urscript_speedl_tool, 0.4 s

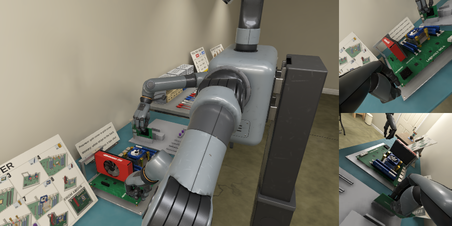R -135 614 1106, 4 100 7, -48 8 -87, 6, tips 16 36 123, 24 58 124, 6 58 124, -13 40 64. L -104 633 642, 0 100 0, 85 0 -53, 4, tips 16 -36 123, 24 -57 125, 6 -58 125, -13 -41 67. Base. Camera 702, 0 43 90, 100 0 0

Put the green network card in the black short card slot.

speedl(in_tool([0.001, -0.006, -0.070, 0.00, 0.00, 0.00]), a=5) # right
rq_move(255) # right
set_thumb([0.000, 0.000, 0.000]) # right
set_index([0.000, 0.000, 0.000]) # right
set_middle([0.000, -0.003, 0.000]) # right
set_ring([0.000, 0.000, -0.007]) # right
speedl(in_tool([0.000, 0.000, 0.000, 0.00, 0.00, 0.00]), a=5) # left
rq_move(243) # left
set_thumb([0.000, 0.000, 0.000]) # left
set_index([0.000, 0.000, 0.000]) # left
set_middle([0.000, 0.000, 0.000]) # left
set_ring([0.000, 0.000, 0.000]) # left
set_base([0.000, 0.000, 0.000])
